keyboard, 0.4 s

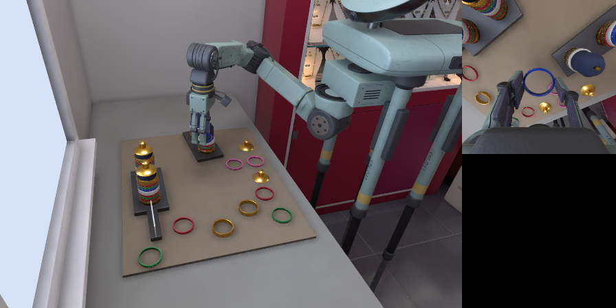R -68 534 887, -1 100 0, 28 1 96, 58. Base. Camera 691, 2 56 83, 100 -4 0

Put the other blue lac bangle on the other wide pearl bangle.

> d3 r10 w89 q1 x9
